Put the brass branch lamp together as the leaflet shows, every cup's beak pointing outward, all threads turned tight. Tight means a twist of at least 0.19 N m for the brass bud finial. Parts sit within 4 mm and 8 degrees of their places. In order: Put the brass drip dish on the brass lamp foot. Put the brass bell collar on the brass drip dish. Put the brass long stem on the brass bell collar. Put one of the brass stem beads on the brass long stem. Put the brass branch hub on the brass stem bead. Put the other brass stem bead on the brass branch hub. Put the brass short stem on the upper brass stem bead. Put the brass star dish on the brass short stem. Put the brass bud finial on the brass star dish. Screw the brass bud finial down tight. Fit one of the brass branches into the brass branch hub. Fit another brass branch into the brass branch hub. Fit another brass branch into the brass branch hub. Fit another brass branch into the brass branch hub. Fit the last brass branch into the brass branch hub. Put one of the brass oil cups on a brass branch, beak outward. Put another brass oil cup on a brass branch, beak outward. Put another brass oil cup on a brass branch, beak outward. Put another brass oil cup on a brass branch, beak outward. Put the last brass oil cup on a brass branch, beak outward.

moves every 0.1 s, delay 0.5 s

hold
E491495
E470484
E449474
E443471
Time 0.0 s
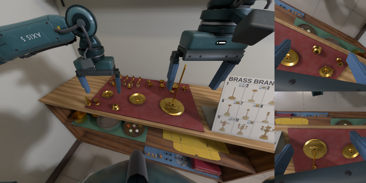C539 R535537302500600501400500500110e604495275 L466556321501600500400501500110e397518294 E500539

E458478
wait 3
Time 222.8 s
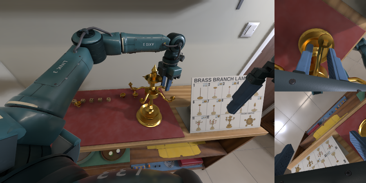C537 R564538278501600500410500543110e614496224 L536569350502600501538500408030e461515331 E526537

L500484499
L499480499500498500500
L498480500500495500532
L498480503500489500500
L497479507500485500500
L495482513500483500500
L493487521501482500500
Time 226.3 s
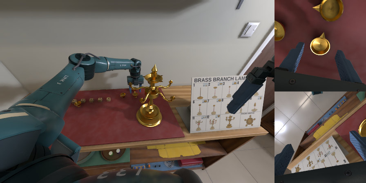C537 R564537278501600500410500543110e614495224 L496608389500600500599500517062e445535336 E526537

hold
L500500500500500500460
L500500500500500500460
L500500500500500500460
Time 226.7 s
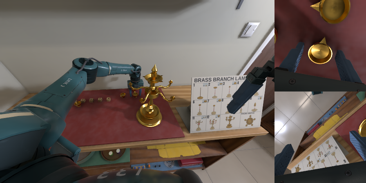C537 R564538278501600500410500543110e614495224 L496615389500600500599500517062e446539336 E526537

L500500500500500500460
L500500500500500500460
L500500500500500500490
L500500500500500500490
L500500500500500500490
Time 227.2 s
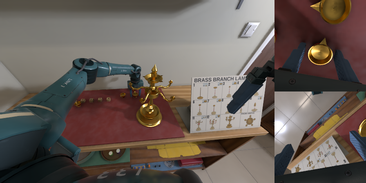C537 R564537278501600500410500543110e614495224 L496615389500600500599500517047e446539336 E526537

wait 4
L500491500
L501481500500502500500
L506470501500509500500
L512462501500517500500
L518457500500520501500
L523454498500520501500
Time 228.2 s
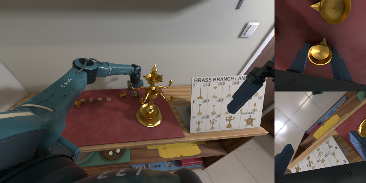C537 R564537278501600500410500543110e614495224 L496615389500600500599500517041e446539336 E526537

L526453497500518500500
L528454495500516500500
L529455492500516500500
L530457489500516500500
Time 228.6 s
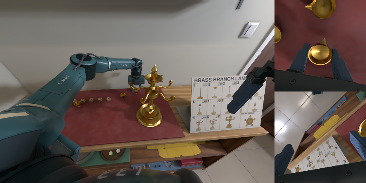C537 R564537278501600500410500543110e614495224 L498603389500600500600500503041e447533335 E526537

L529458485500518500500
L528460480500522500500
L526464473500526500500e513478490
L524468466500529500500
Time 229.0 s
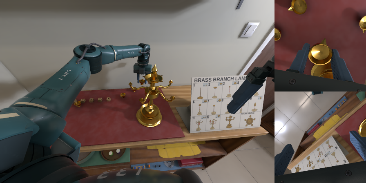C537 R564537278501600500410500543110e614495224 L511580387500600500596500472041e459524333 E526537

L521473461500531500500
L519477459499530501500
L515482466499524501500
L512487475499517500500
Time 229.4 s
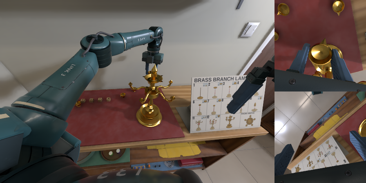C537 R564538278501600500410500543110e614495224 L524562379500600500583500444041e467515329 E526537

L506494487499509500500
hold
L500500500
hold
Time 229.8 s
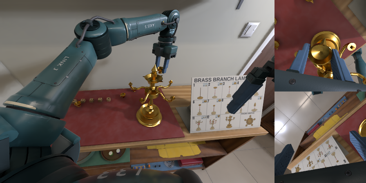C537 R564538278501600500410500543110e614495224 L533550362500600501549501413041e468508326 E526537

hold
hold
hold
hold
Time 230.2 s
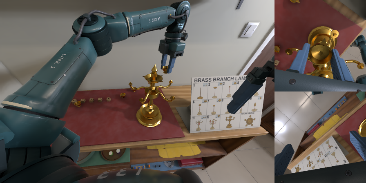C537 R564538278501600500410500543110e614495224 L535548357500600500539500408041e468507326 E526537

hold
L506502497
L512504493
L515507491
L515509492501500499500
L512511494
L508512495
L504510497
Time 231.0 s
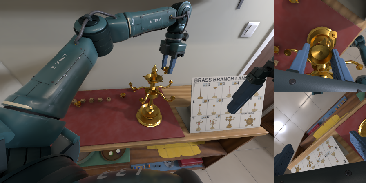C537 R564538278501600500410500543110e614495224 L537549356500600500539500408041e469508326 E526537

L501506499
L500504500
L500504500
L500505500
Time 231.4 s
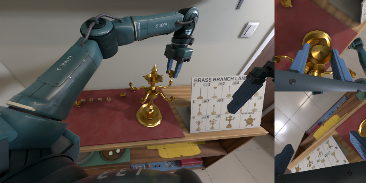C537 R564538278501600500410500543110e614495224 L543553353500600501539500408041e473509325 E526537

L500504500
L500502500
L500501500
hold
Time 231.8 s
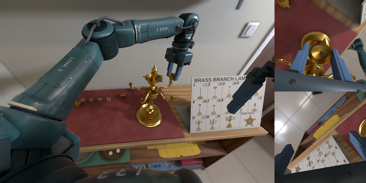C537 R564538278501600500410500543110e614495224 L543556353500600501539500408041e473511326 E526537

hold
L500503500
L499506500
hold
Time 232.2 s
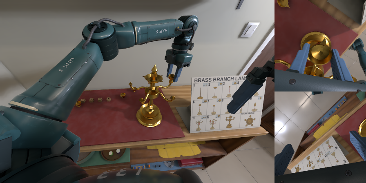C537 R564538278501600500410500543110e614495224 L543557353500600501539500408041e473511326 E526537

hold
L500501500499500500517
hold
hold
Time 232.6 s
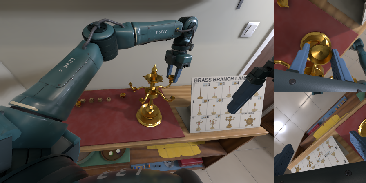C537 R564538278501600500410500543110e614495224 L543558353500600501539500408041e472511326 E526537

hold
hold
hold
hold
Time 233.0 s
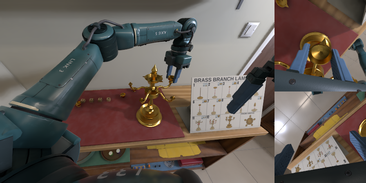C537 R564538278501600500410500543110e614495224 L543559353501600500539500408041e472512327 E526537

hold
hold
hold
L500492500
L500483500
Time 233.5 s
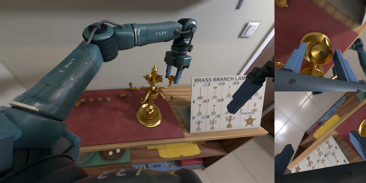C537 R564538278501600500410500543110e614495224 L543559353500600500539500408058e472512327 E526537

L500478500501499499500
L499479503502497497500
L494483512503495494500
L487489522504493492504
L479500533505493491500
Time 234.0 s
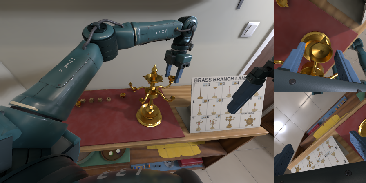C537 R564538278501600500410500543110e614495224 L543557353501600500539500408058e472511326 E526537

L473509540505494491500
L470516541504494492500
L470521539504494493500
L471526535504495494500
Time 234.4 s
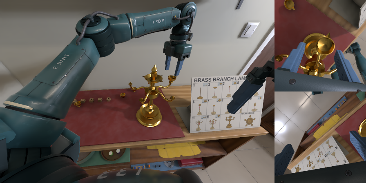C537 R564538278501600500410500543110e614495224 L541548357507600504544500410058e470508325 E526537

L470530532503496495500e471515505
L470532530503496496500
L471535528503495496500
L472537525502495497500
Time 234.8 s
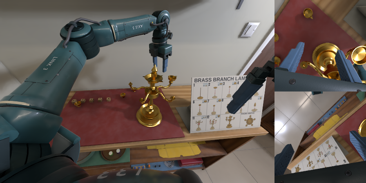C537 R564538278501600500410500543110e614495224 L529553374519598512553500415062e456511330 E526537

L472538524502496497500
L472539523503496497500
L472541521503495497500
L473541520503495497500
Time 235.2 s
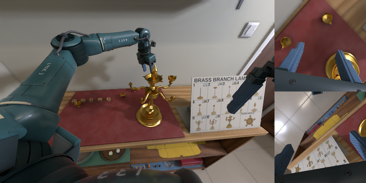C537 R564538278501600501410500543110e614496224 L515568390525595519560500420062e441521333 E526537

L474539519503495497500
L479532516502496497500
L485523512502497498500
L492512506
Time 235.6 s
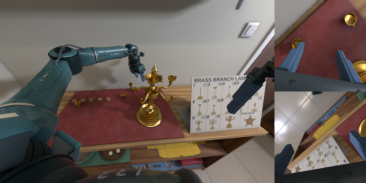C537 R564538278501600500410500543110e614496224 L502586400528593524565500424062e433530333 E526537

hold
L500500500
hold
L500502500500499500500
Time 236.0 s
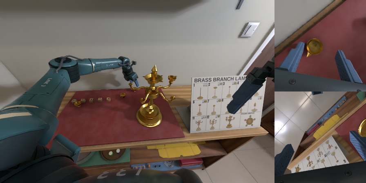C537 R564538278501600500410500543110e614495224 L493600407530591529570500429062e429538333 E526537

L501510501500496500500
L502518502500493500500
L503521502500493500500
L503521502500496500500
L503518502
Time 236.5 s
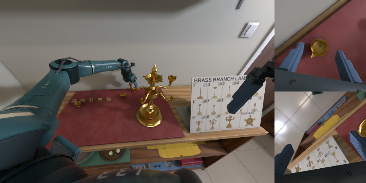C537 R564538278501600500410500543110e614496224 L492601407530591530570500429062e428538333 E526537

L501513502e506502501
L501506502e503501500
hold
L500500500500499500500
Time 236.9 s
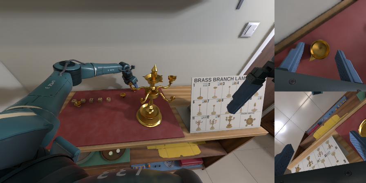C537 R564538278501600500410500543110e614496224 L493609408527591532576500435062e431542334 E526537

hold
hold
L499501500500500500460
L499501500500500500460
